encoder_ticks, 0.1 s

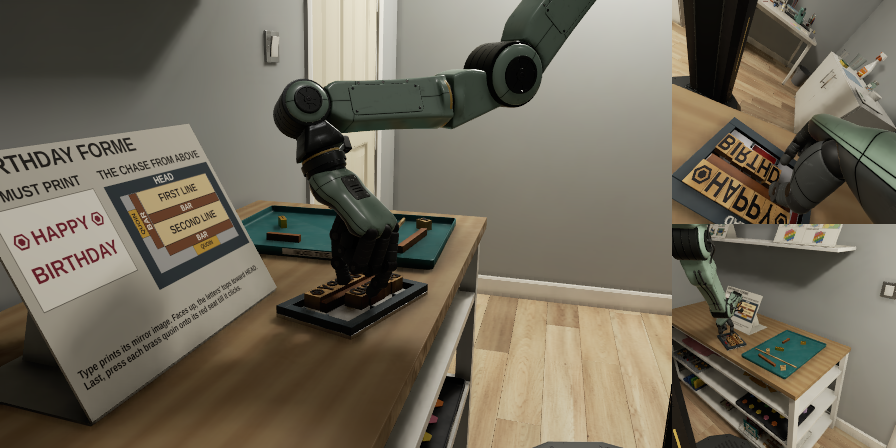R joints -52 33 55 25 -103 -119, 356 459 49, 14 -1 -99, -98 12 -14, 18, tips 20 31 148, 20 82 150, 8 54 76, -14 52 68. Torso joints 725. Base. Camera -53 1205 349, 50 -83 -24, -86 -51 0
1458,2425,2678,2334,875,696,18,20,31,148,20,82,150,8,54,76,-14,52,68,725,0,0,2048

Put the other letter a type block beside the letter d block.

1464,2409,2746,2347,840,740,18,20,30,148,20,82,150,8,54,84,-13,49,76,725,0,0,2048
